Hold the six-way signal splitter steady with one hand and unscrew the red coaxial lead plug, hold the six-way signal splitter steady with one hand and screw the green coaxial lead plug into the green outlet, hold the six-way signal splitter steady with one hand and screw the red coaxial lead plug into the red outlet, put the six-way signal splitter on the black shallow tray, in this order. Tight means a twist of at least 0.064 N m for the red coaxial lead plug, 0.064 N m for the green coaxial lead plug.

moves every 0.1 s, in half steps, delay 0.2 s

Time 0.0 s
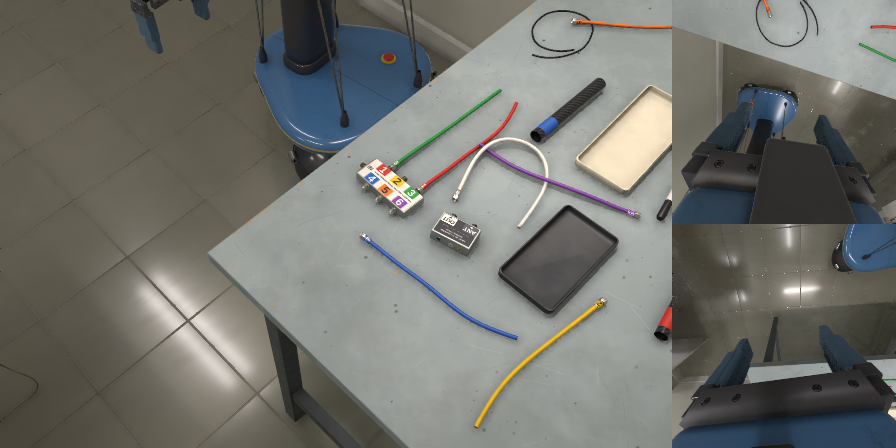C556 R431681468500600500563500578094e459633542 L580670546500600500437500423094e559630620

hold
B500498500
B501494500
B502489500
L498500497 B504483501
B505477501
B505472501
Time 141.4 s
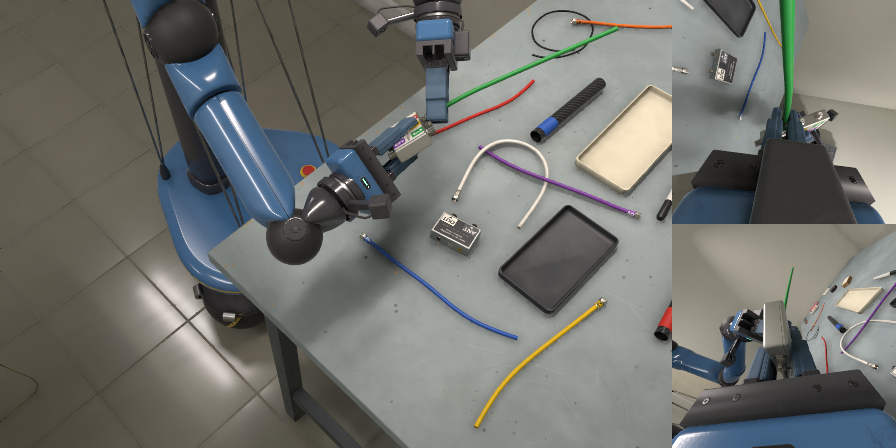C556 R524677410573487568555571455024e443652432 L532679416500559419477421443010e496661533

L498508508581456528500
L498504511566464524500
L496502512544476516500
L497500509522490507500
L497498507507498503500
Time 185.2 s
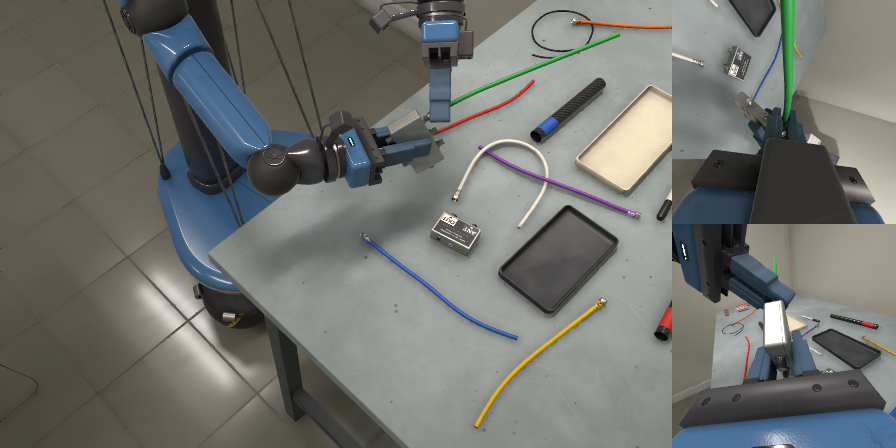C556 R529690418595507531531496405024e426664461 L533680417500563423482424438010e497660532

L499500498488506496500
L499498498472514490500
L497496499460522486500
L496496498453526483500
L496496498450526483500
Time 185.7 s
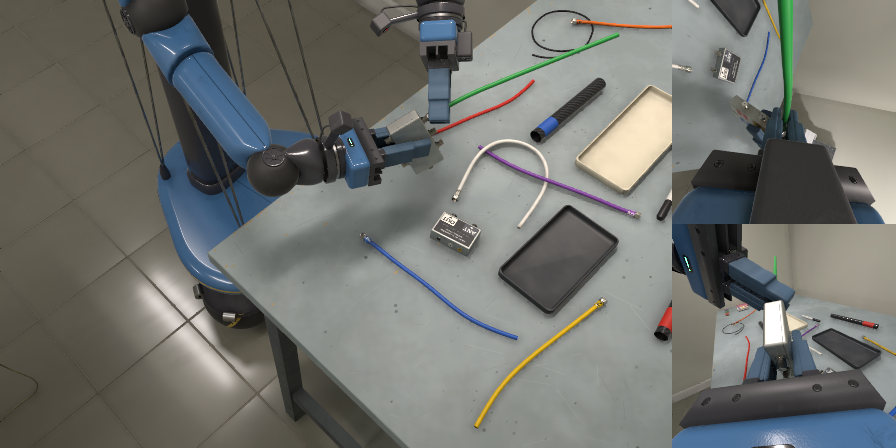C556 R529690418595507531531496405024e426664461 L532680416497551414474417451010e496661535

L497496499452524481500
L497496499453524483500
L496496498453524483500
L496494501455522482500
L497494502461520485500
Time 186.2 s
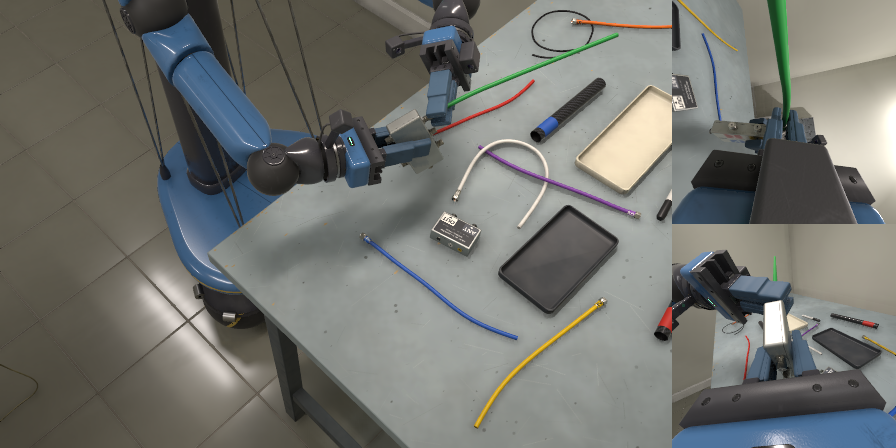C556 R529691418595508531531496405024e426664461 L532678416479509403454411502010e497662538

L498494501471514488500
L502494503484508494500
L505496504
hold
hold
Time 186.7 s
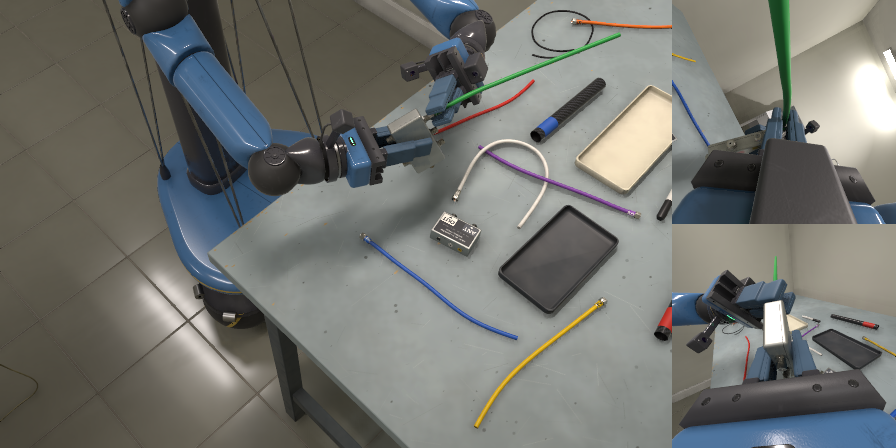C556 R529690418595507531531496405024e426664461 L532677416466485407448420532010e505658530

hold
hold
hold
hold
L504498502500500500511
hold
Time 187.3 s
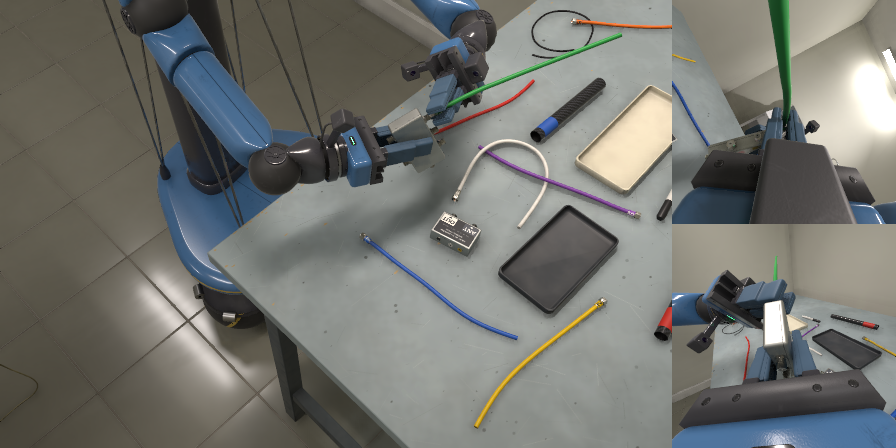C556 R529690418595507531531496405024e426664461 L532677416466485407448420532010e505658530

hold
hold
L500498500506498501500
L496504498524488508500
L493508497543480515500
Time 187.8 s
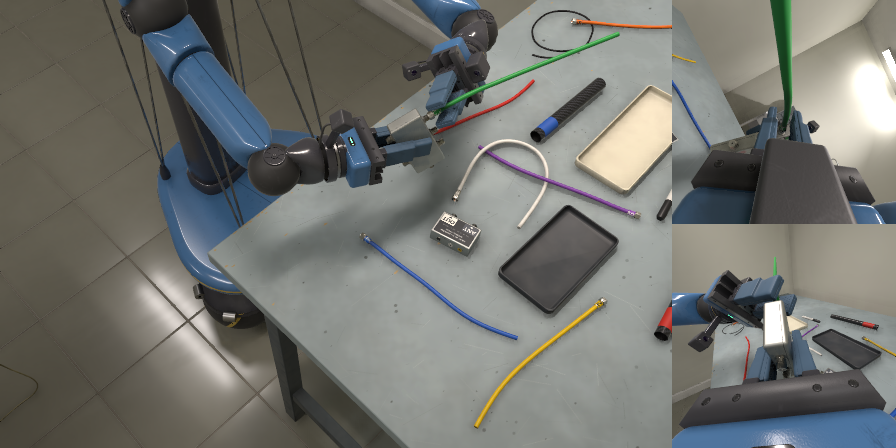C556 R529690418595507531531496405024e426664461 L532676417466485407448420532021e505658530

L497504499547476517500
L501502502546476515500
L501504502547476517500
L503506501547476517500
L504508499550474517500
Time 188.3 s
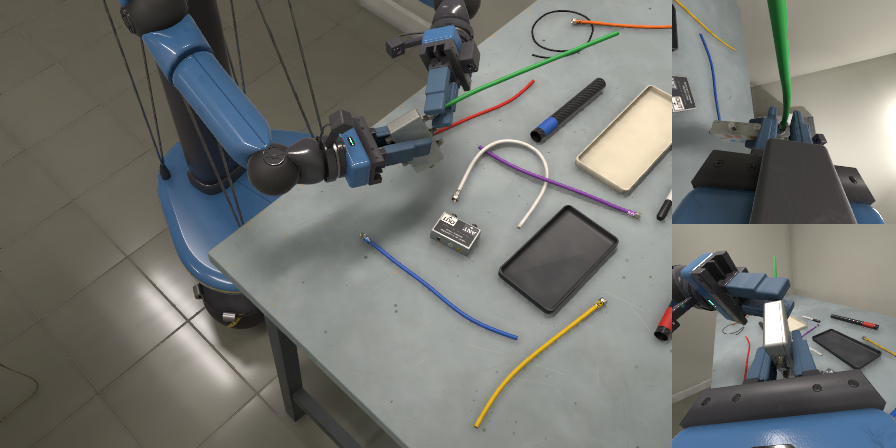C556 R529690418595507531531496405024e426664461 L532678416482517403456410493021e497662538

L504508502553472518500
L502506503555472519500
L502510506568466523500
L503510508582458530500
L501508509586456529500
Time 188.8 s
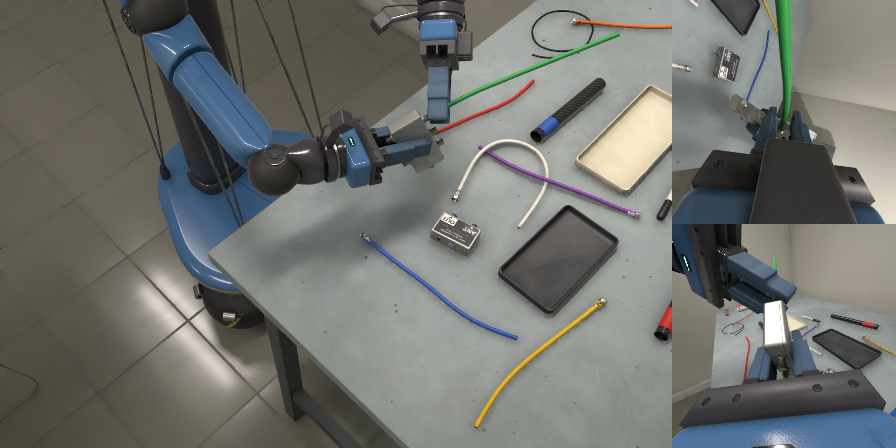C556 R529690418595507531531496405024e426664461 L532680416498559420479421442021e497661533

L499506510585458528500
L498502511574464525500
L496498512562470521500
L495498511543480515500
hold
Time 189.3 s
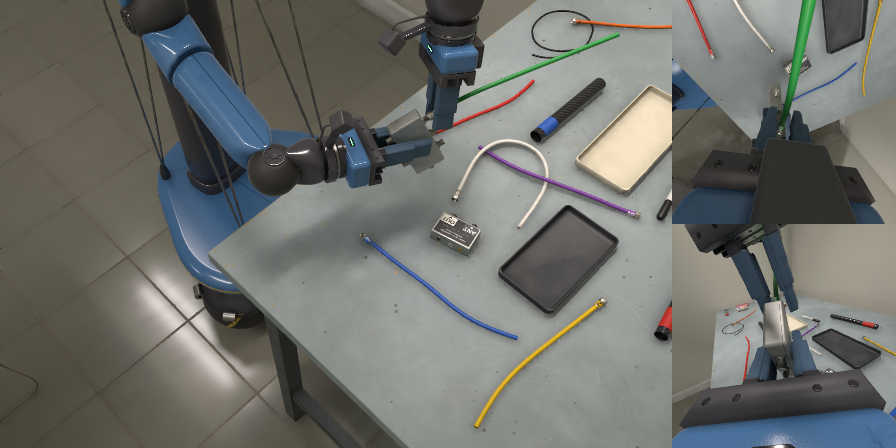C556 R529690418595507531531496405024e426664461 L533682419497598482525484404021e506642502

L499498503503498501500
hold
hold
L500500500500500500479
R500498500
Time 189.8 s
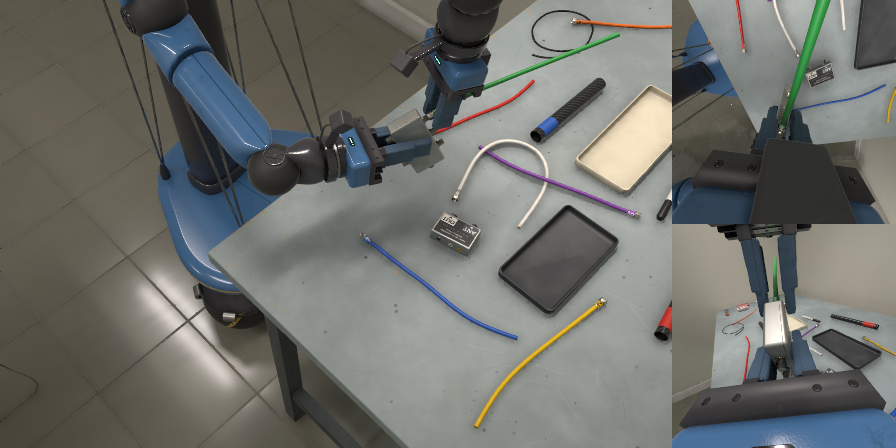C556 R529690418595507531531496405024e426664461 L532681420491600501534504406021e509633493

hold
hold
hold
hold
hold
hold
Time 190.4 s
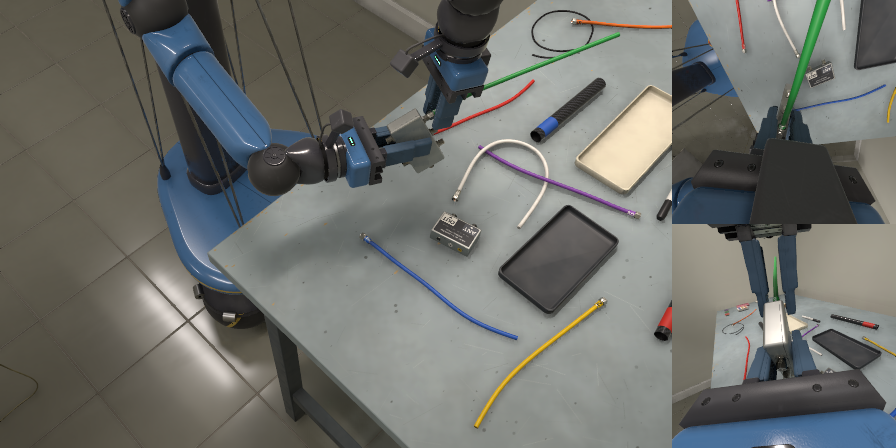C556 R529690418595507531531496405024e426664461 L532681420491600501534504406021e509633493

hold
hold
L500500500488506496500
L500500500467516490500
L500502500446528483500
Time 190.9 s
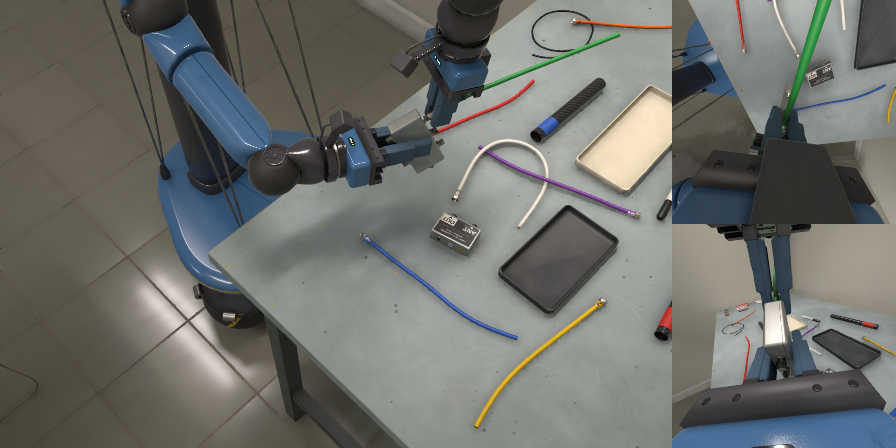C556 R529690418595507531531496405024e426664461 L532682420492600500534503406010e509633493

L501500497429536475500
L501500494419542472500
L500498493415546470500
L500496493418544470500
L498496494431534476500
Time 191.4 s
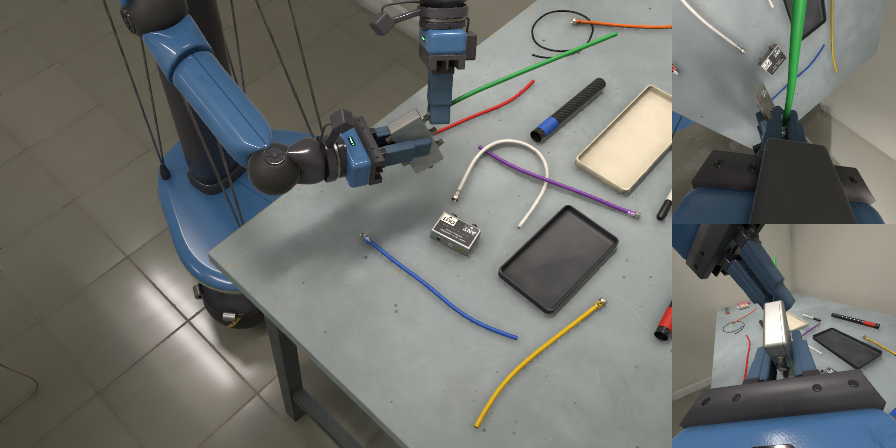C556 R529691419595508532532495405024e426664461 L533681418502581442499442419010e501654518

L498498494444528480500
L498498497449526481500
L496498498452524481500
L497498499455524482500
L497498499456524484500
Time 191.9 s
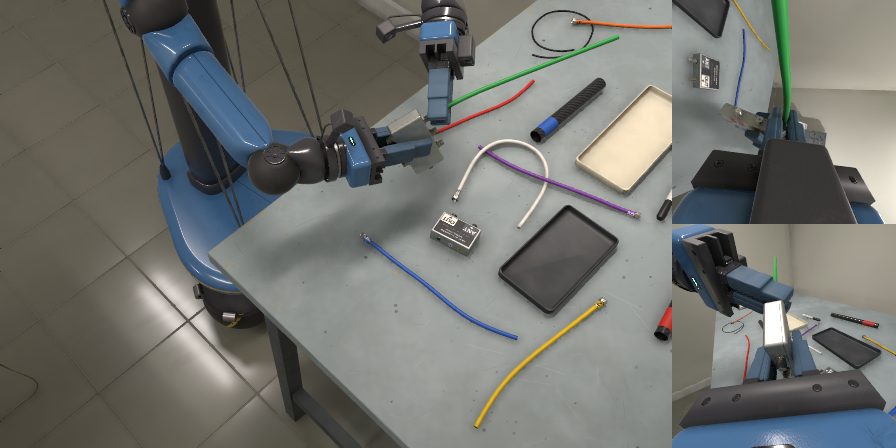C556 R529691418595508531532496405024e426664461 L532679416490534406465411472010e495662538

L497498499456524484500
L496496501453524483500
L496494501453522483500
L496494501471514488500
L498498501
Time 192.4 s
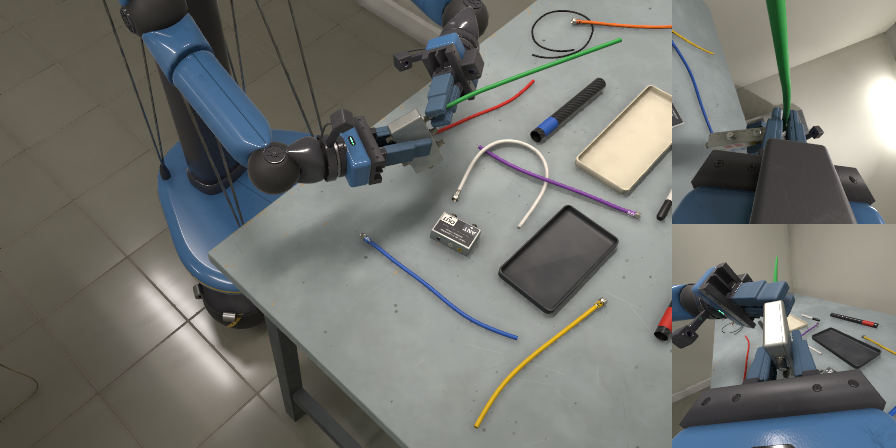C556 R529690418595508531531496405024e426664461 L531677416470493405451416522010e501661534

hold
L498500504498500501500
hold
L500500500
hold
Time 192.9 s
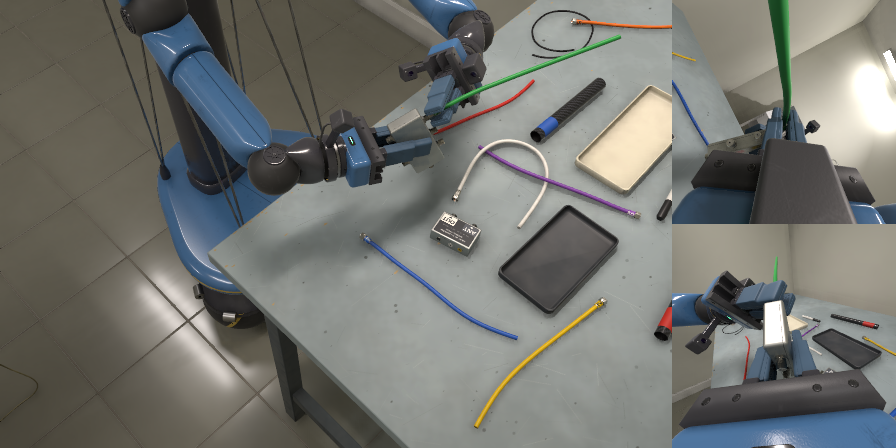C556 R529690419595507531531496405024e426664461 L531677416466485407449420531010e505658530

hold
hold
hold
hold
hold
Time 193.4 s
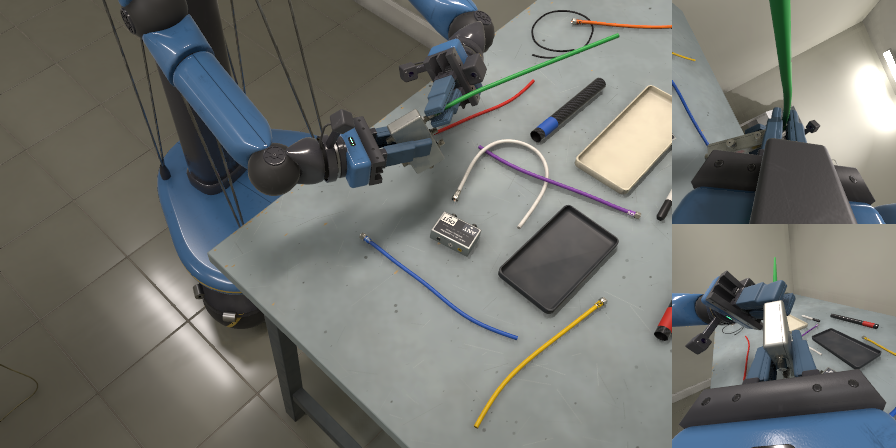C556 R529690418595507531531496405024e426664461 L531677416466485407449420531010e505658530

hold
hold
hold
hold
hold
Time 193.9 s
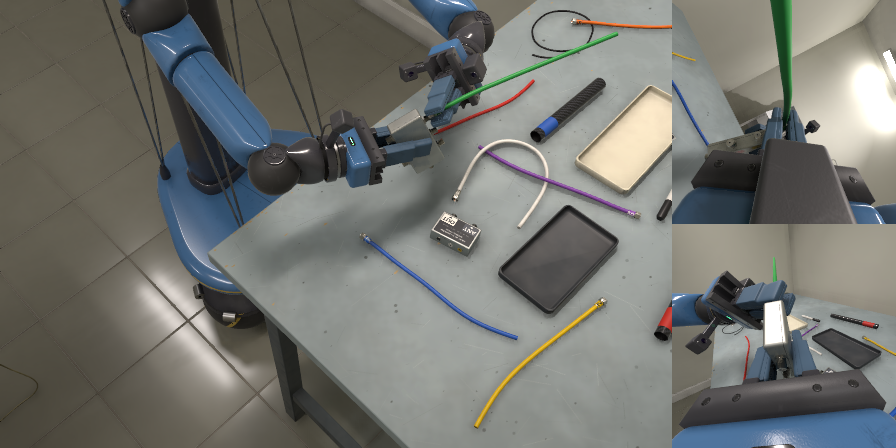C556 R529690418595507531531496405024e426664461 L531677416466485407449420531010e505658530

hold
hold
hold
hold
L498500501500500500511
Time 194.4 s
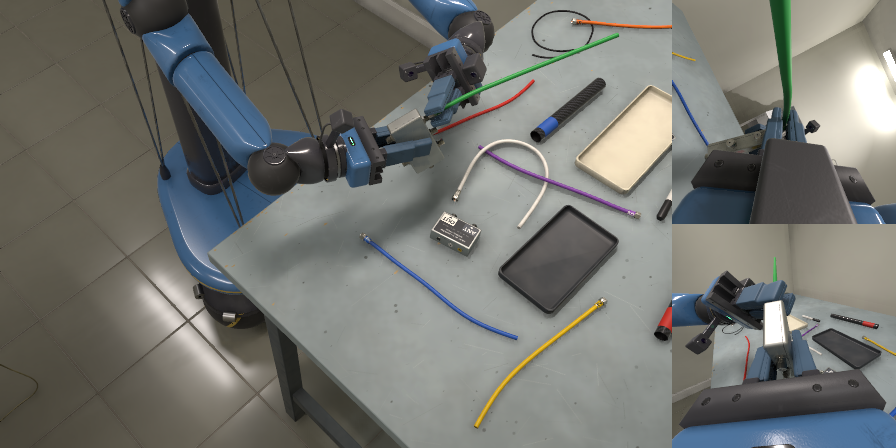C556 R529690418595507531531496405024e426664461 L531677416466485407449420531010e505658530

hold
hold
hold
L500498500506498501500
L502502499524490508500
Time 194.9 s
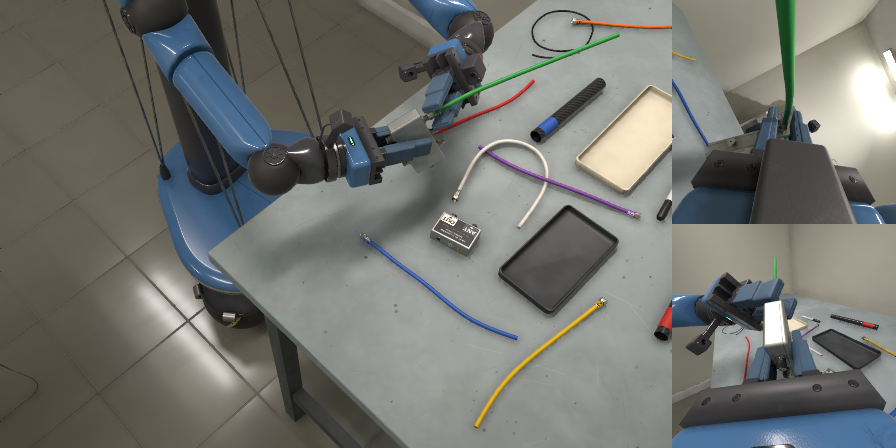C556 R529690418595507531531496405024e426664461 L531677416466485407449420531021e505658530

L500504500540480514500
L500502500546476515500
L501500502546476515500
L503502501547476517500
L503506501547476517500
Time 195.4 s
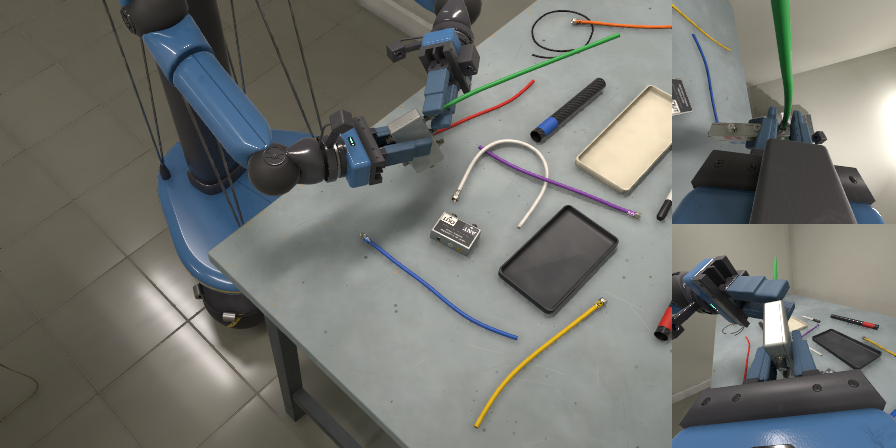C556 R529690418595507531531496405024e426664461 L531678416480513403455411497021e498662537

L504508499550476517500
L504508502553474518500
L503506505555472519500
L503508505568466523500
L503510508582458527500
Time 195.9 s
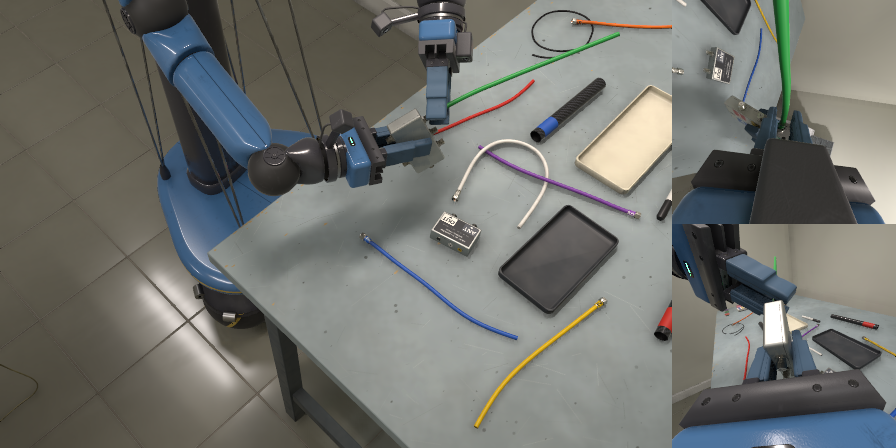C556 R529690418595507531531496405024e426664461 L532680416497555417476418447021e496662536

L502508511586456529500
L499506510584458529500
L498502511576462524500
L498498511562470521500
L497498509542480516500
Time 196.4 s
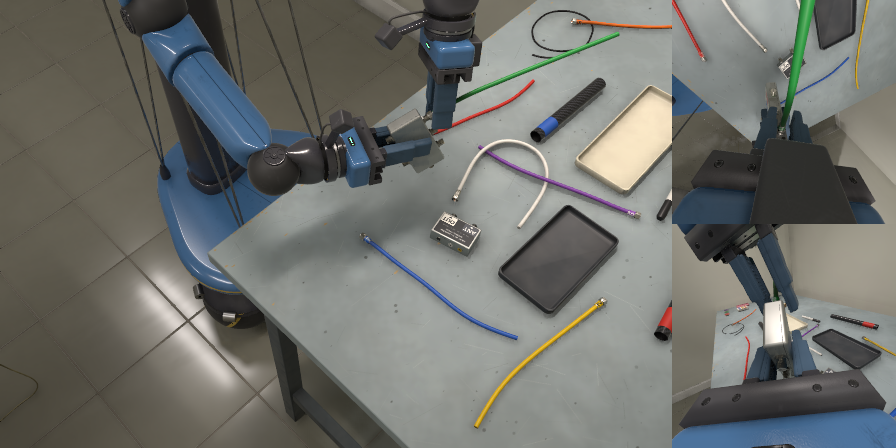C556 R529690418595507531531496405024e426664461 L532682418498597476521477405021e504648508

L497496507519492507500
hold
hold
hold
hold
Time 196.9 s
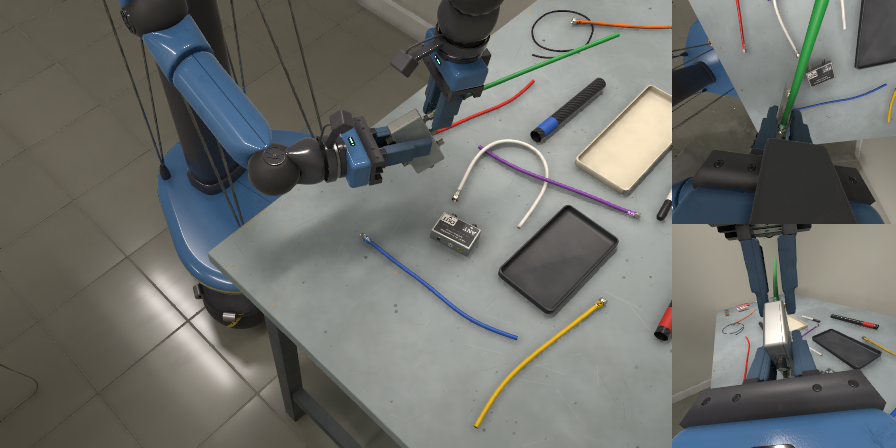C556 R529690418595507531531496405024e426664461 L532681420491600501534504406021e509633493

L500500500500500500479
hold
hold
hold
hold
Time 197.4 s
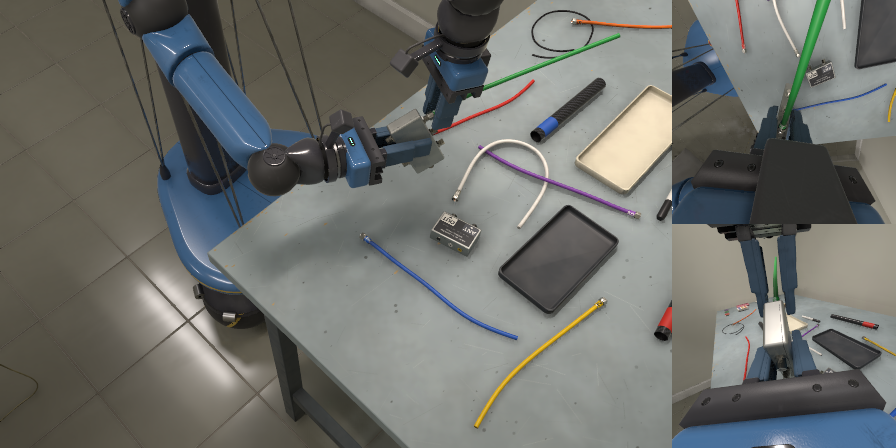C556 R529690418595507531531496405024e426664461 L532682420491600501534504406021e509634493

hold
L500500500488506496500
L500502500468516488500
L502502499447526482500
L501500497430536477500
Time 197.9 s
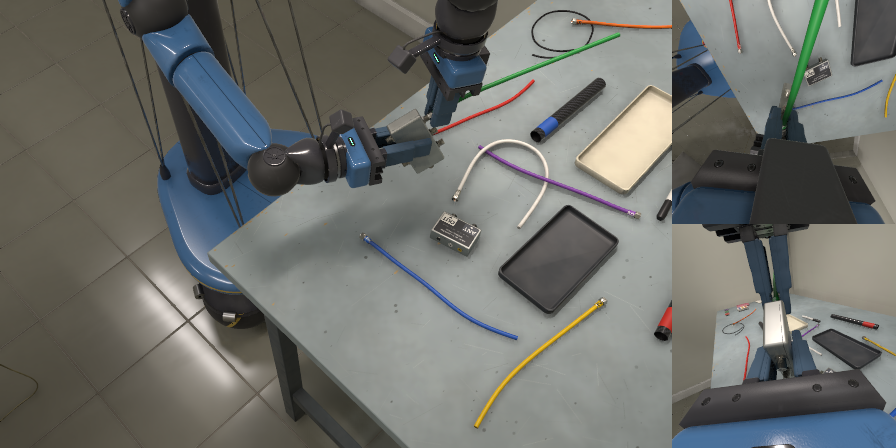C556 R529690418595507531532496405024e426664461 L532682420493600494530496405010e508636495

L501500494419542472500
L500498493414546471500
L500496493416544471500
L498496494430534474500
L498498494445528479500
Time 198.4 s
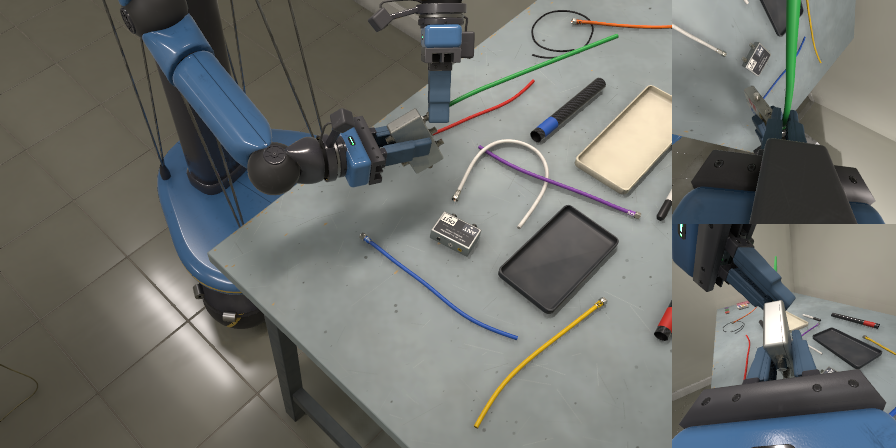C556 R529691419595508531532495405024e426664461 L532681417499565424485425436010e497660531

L498498497449526481500
L498498497452524481500
L497498499455524482500
L497498499456524484500
L497498499454522485500
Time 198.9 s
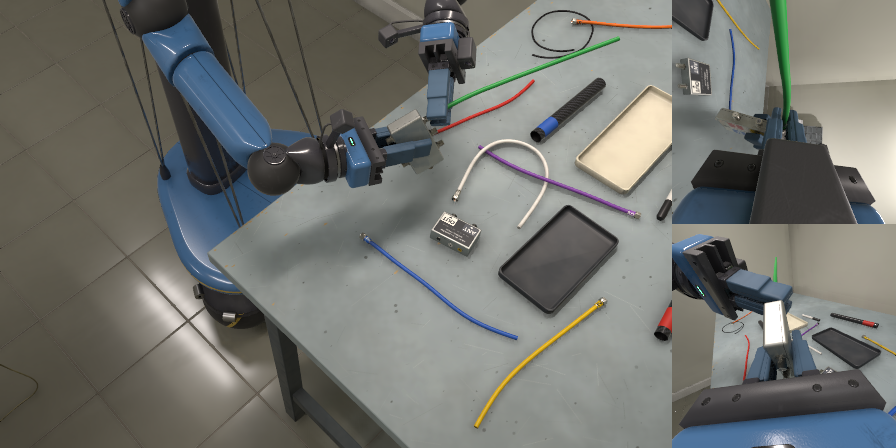C556 R529691418595508531531496405024e426664461 L532679416486526404461410481010e495663539

L496496501453524483500
L496494501455522482500
L496494501471514488500
hold
L498498501497502499500
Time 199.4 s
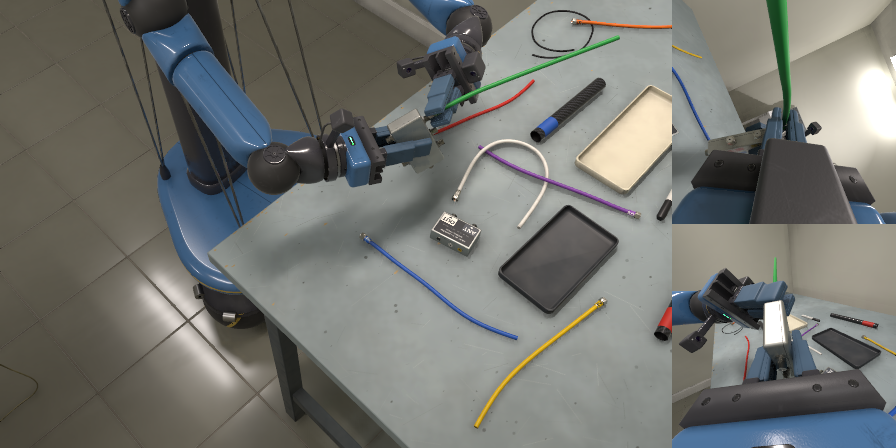C556 R529690418595508531531496405024e426664461 L531677416467487406449419529010e503659532

hold
hold
L500500500500500500511
hold
hold
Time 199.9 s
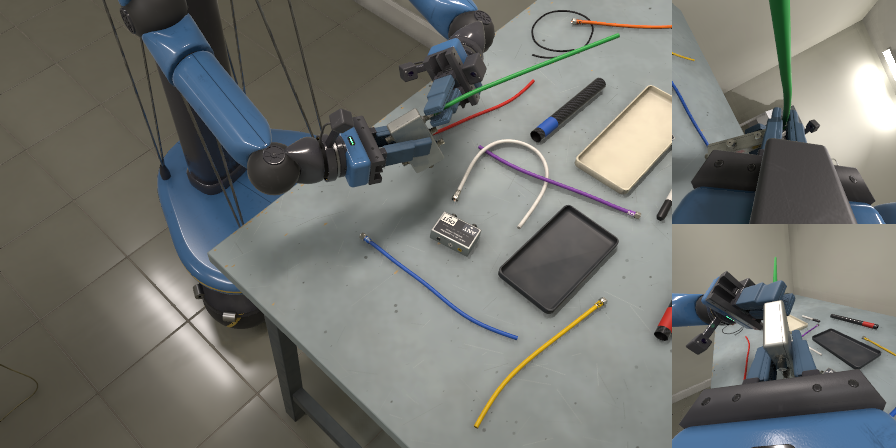C556 R529690418595507531531496405024e426664461 L531677416466485407449420532010e505658530

hold
L498498501503498501500
L500502500522490507500
L500504500540482514500
L500502500546478515500
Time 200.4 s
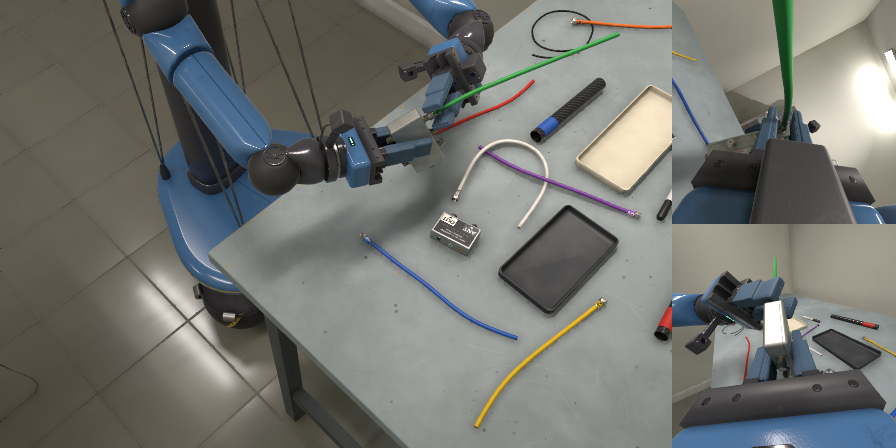C556 R529690418595507531531496405024e426664461 L531677416467488406449419528021e504659531

L501502502546476515500
L503504501544476516500
L503506501547476517500
L503506501550474517500
L504506502553472518500
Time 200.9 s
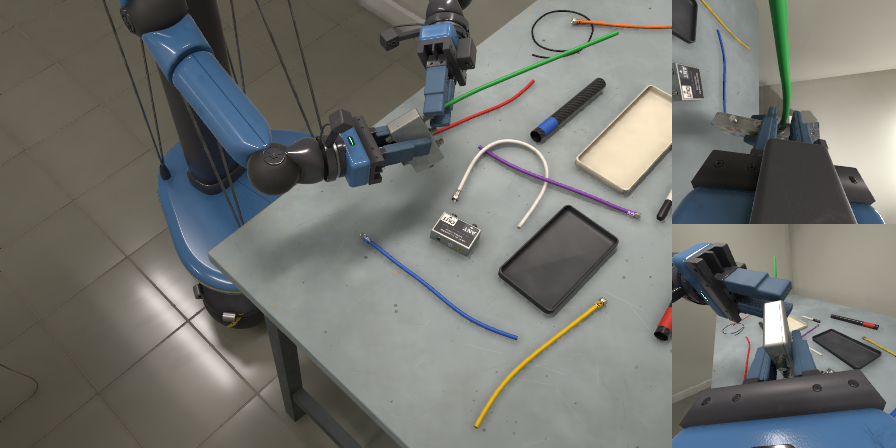C556 R529690418595507531531496405024e426664461 L531678416487527405461410480021e496662539

L504506502554472520500
L503510505565468522500
L503510508580460527500
L504508509586456529500
L502506511585458528500
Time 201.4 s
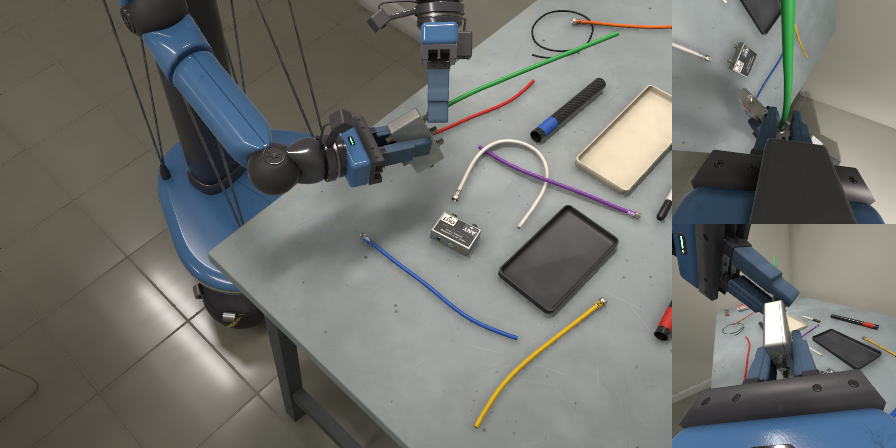C556 R529690419595507531531496405024e426664461 L532681417501573432491432427021e498660529

L498504511577462526500
L495500511565468522500
L495496511547478517500
L498496508523490509500
hold
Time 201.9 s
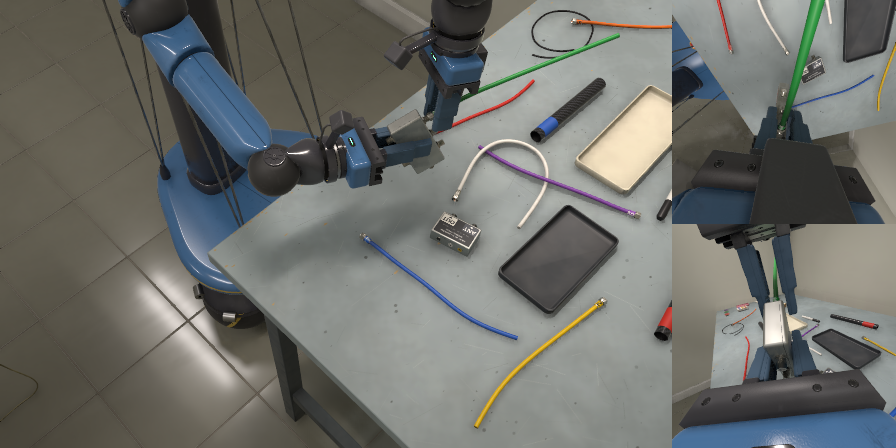C556 R529690418595507531531496405024e426664461 L532682419493600496532498405021e507639498

hold
hold
L500500500500500500479
hold
hold
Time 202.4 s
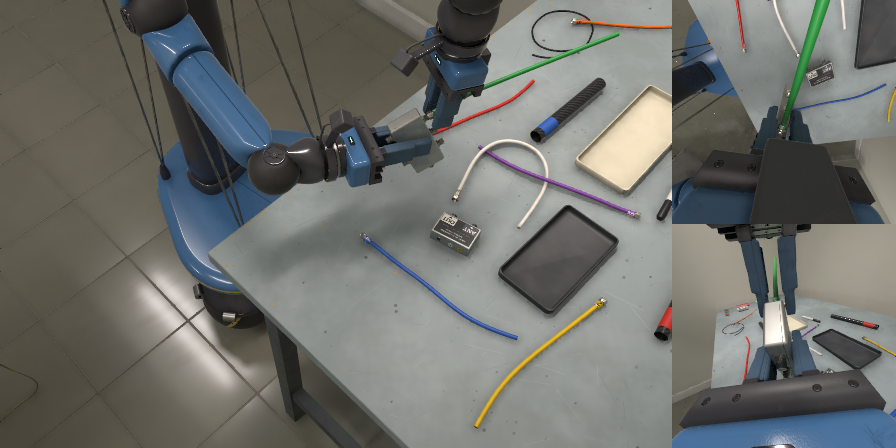C556 R529690418595507531531496405024e426664461 L532682420491600501534504406021e509634493

hold
L498498501
hold
L498500501491504497500
L500500500472514490500
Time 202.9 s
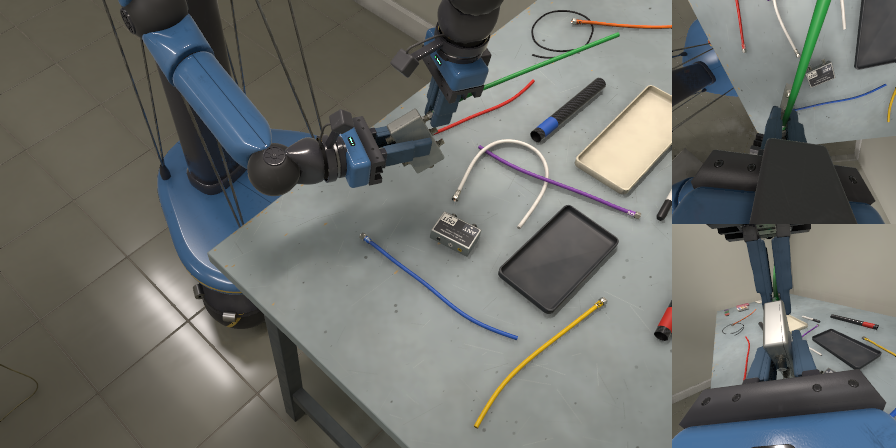C556 R529690418595507531531496405024e426664461 L532682420491600501534504406010e509634493

L499502498451524484500
L501502497432534477500
L501500494422542472500
L500498493415546470500
L497496492415544470500
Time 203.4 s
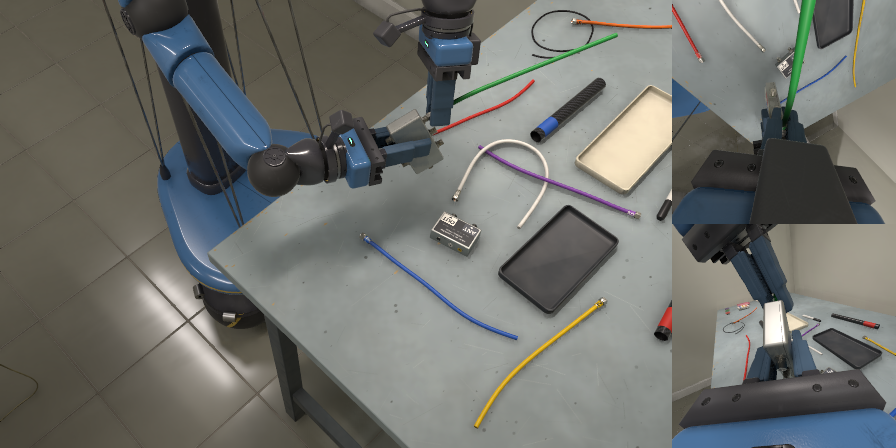C556 R529691419595508532532495405024e426664461 L532682419501591459511459409010e503649510

L498496494429536475500
L498496494444530480500
L498498497449528481500
R499496498501500497500 L496498498452526481500
R500496500 L497498499453524483500
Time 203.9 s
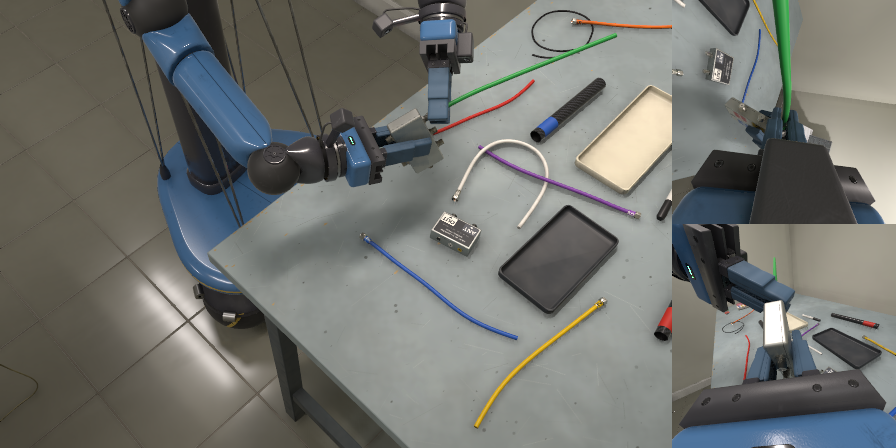C556 R529690418595508531532496405024e426664461 L532680416494544411471413459010e496662537

L497498499453522483500
L497498499456522484500
L494496499455524482500
L493494500453524483500
L496494501466516489500
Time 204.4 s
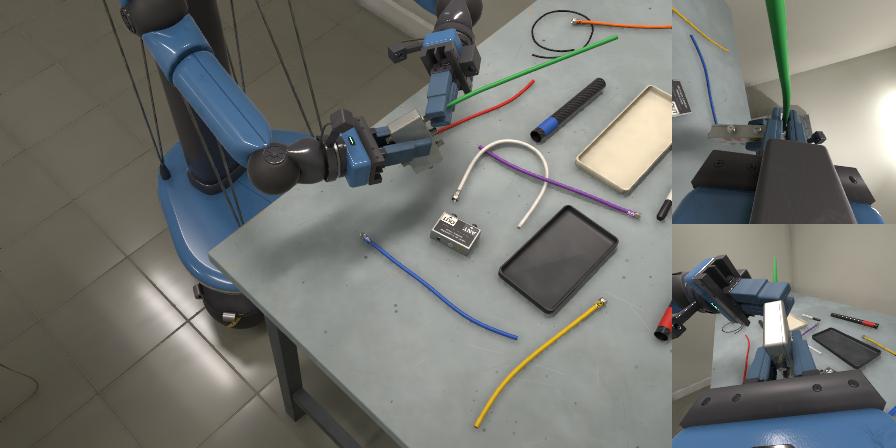C556 R529691418595508531531495405024e426664461 L532678416476503403453412509010e498662537

L498498501487508494500
hold
L497500502500500500500
hold
L498500501
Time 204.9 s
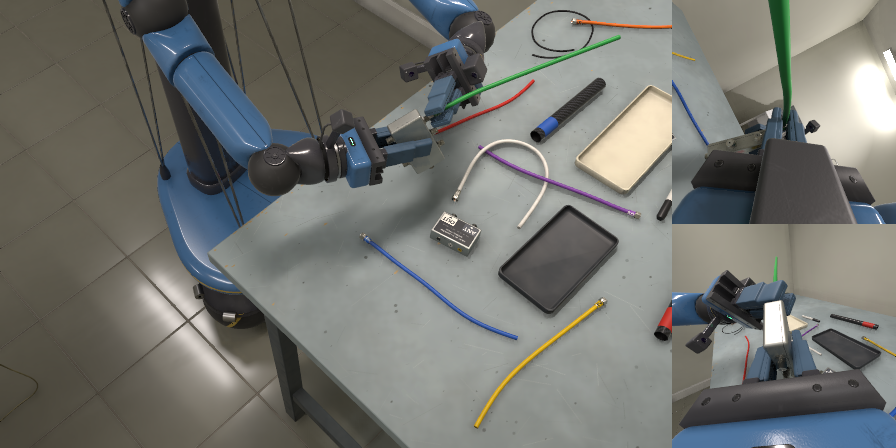C556 R529690418595507531531495405024e426664461 L531677416466486407449420531010e505658530

hold
hold
hold
hold
hold
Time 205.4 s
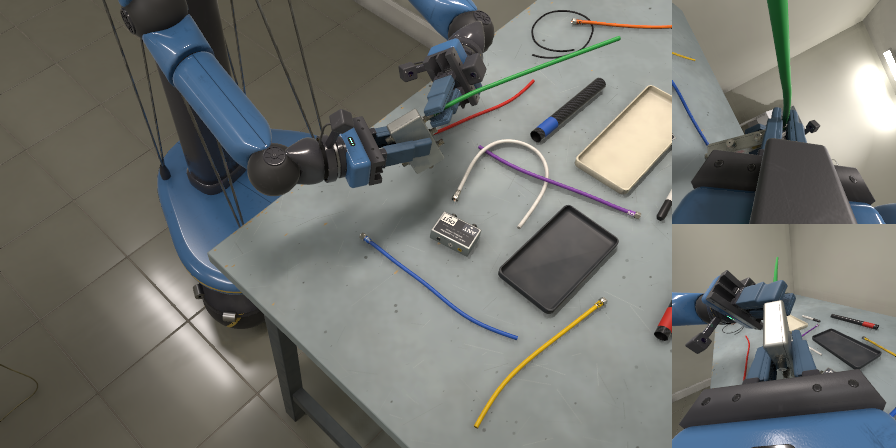C556 R529690418595507531532495405024e426664461 L531677416466485407449420531010e505658530

hold
hold
hold
hold
hold
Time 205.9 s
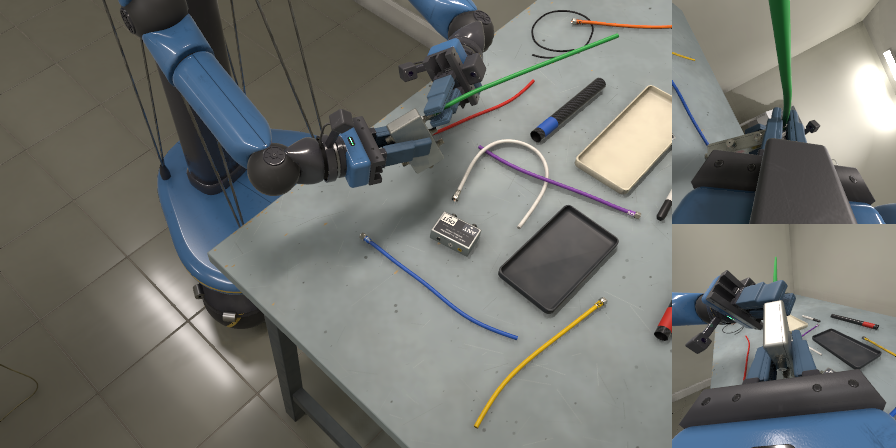C556 R529690418595507531532495405024e426664461 L531677416466485407449420531010e505658530

L498500501500500500511
hold
hold
hold
hold
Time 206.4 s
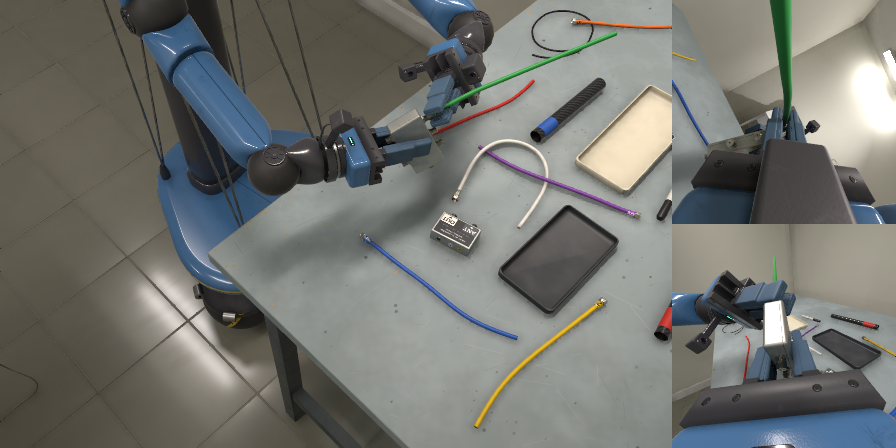C556 R529690418595507531532495405024e426664461 L531677416466485407449420531010e505658530

hold
L502500499508496502500
L502502499528488510500
L500502500543480515500
L501502502546476515500
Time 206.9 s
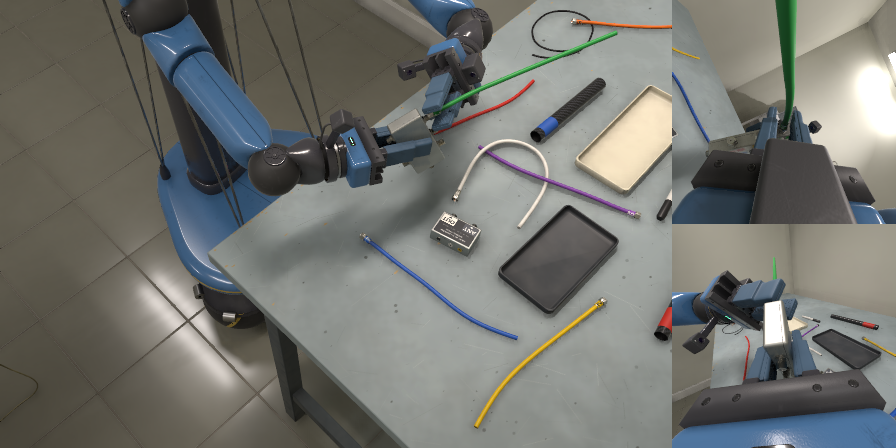C556 R529690418595507531532495405024e426664461 L531678416468491406450417525021e504659531

L501502502546476515500
L503504501547476517500
L503506501547476517500
L503506501550474517500
L504506502553472518500
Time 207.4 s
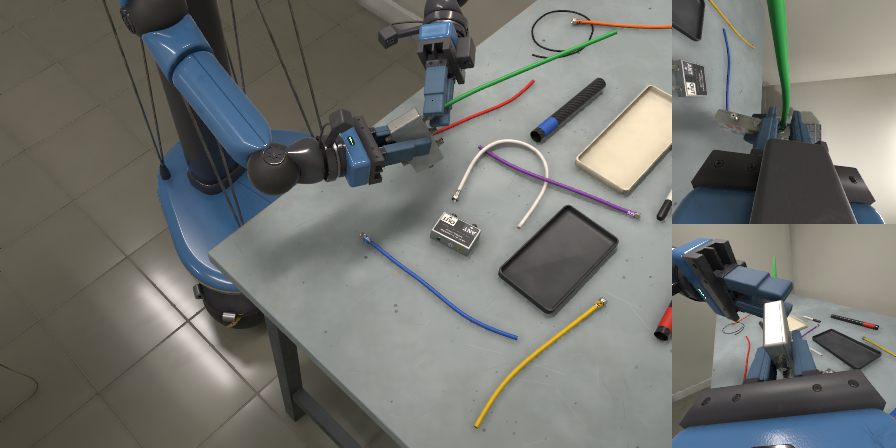C556 R529690419595507531532495405024e426664461 L531679416488531406463410476021e496663539

L504508502558472519500
L503510505571466525500
L503510508584458529500
L502508511586456529500
L500504512582458527500
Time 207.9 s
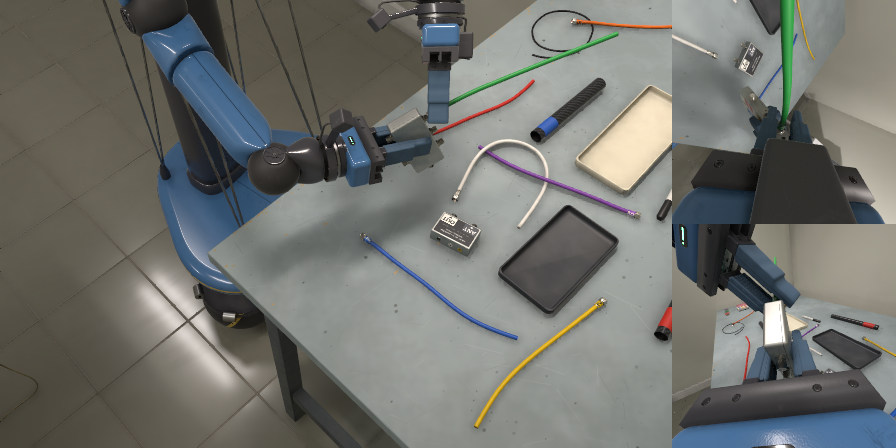C556 R529690419595507531532495405024e426664461 L532681417501578437495437422021e498659527

L498500511573464524500
L495498511559472521500
L497496509538482514500
hold
hold
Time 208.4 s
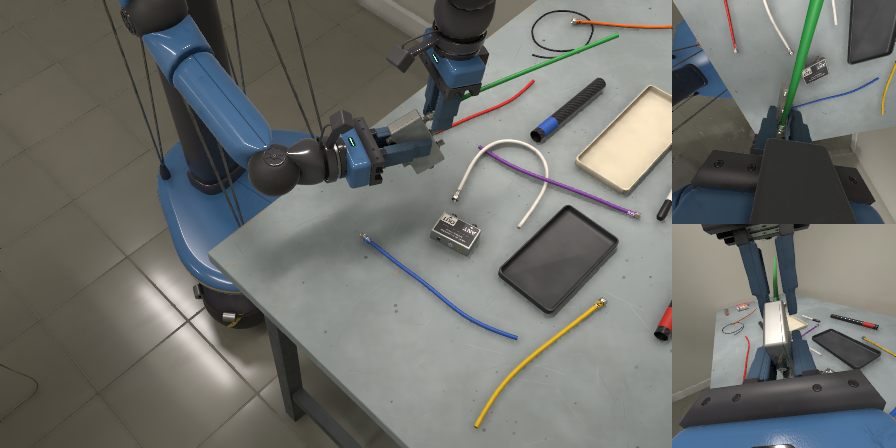C556 R529690418595507531532495405024e426664461 L532682419492600498533501406021e508637496

L499500503
L498500501500500500479
hold
L500500500
hold
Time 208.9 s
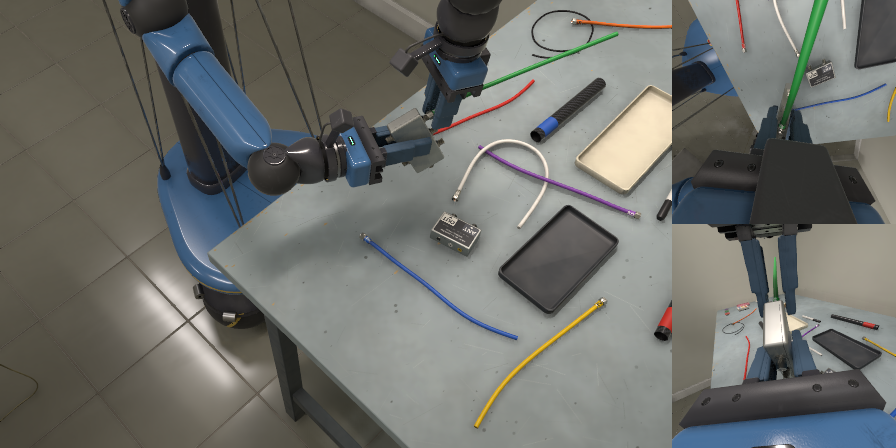C556 R529690419595507531532495405024e426664461 L532681420491600501534504406021e509634493

hold
hold
hold
L500500500484508494500
L500502500462518486500
L501502497444528480500
